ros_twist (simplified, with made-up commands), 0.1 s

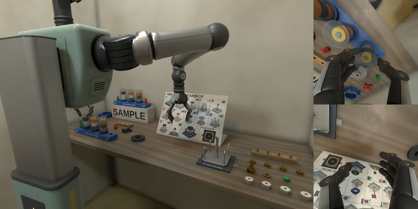R 459 -324 983, 0 -1 -100, -20 98 -1, 66, tips 0 -43 145, 23 41 146, 0 42 146, -23 41 146. L 441 344 961, 2 -2 -100, -51 86 -3, 48, tips 0 34 145, 23 -23 146, 0 -32 147, -23 -23 146. Base. Camera -486 -590 1291, 90 38 -22, 38 -92 -3

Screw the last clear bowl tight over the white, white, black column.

right_twist: {linear: {x: 0.000, y: 0.000, z: 0.000}, angular: {x: 0.00, y: 0.00, z: 0.00}}
right_gripper: {position: 0.066}
right_thumb: {thumb_x: 0.000, thumb_y: 0.000, thumb_z: 0.000}
right_index: {index_x: 0.000, index_y: 0.000, index_z: 0.000}
right_middle: {middle_x: 0.000, middle_y: 0.000, middle_z: 0.000}
right_ring: {ring_x: 0.000, ring_y: 0.000, ring_z: 0.000}
left_twist: {linear: {x: 0.000, y: 0.000, z: 0.000}, angular: {x: -0.09, y: 0.01, z: -1.65}}
left_gripper: {position: 0.033}
left_thumb: {thumb_x: 0.000, thumb_y: 0.000, thumb_z: 0.000}
left_index: {index_x: 0.000, index_y: 0.000, index_z: 0.000}
left_middle: {middle_x: 0.000, middle_y: 0.000, middle_z: 0.000}
left_ring: {ring_x: 0.000, ring_y: 0.000, ring_z: 0.000}
cmd_vel: {linear: {x: 0.000, y: 0.000}, angular: {z: 0.00}}
